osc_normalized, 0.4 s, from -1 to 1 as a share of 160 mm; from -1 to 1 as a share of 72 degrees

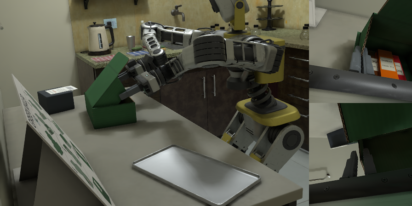R 514 -136 106, 94 -1 -35, 1 100 1, 14. L 520 76 103, 94 1 -35, 1 -100 0, 2. Base. Camera 732 1276 447, -25 -92 -30, -96 28 -7

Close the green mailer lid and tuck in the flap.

[-0.148, -0.246, 0.302, -0.060, 0.052, 0.152, 0.74, 0.000, 0.000, 0.000, 0.000, 0.000, 0.000, 1.00, 0.000, 0.000, 0.000]
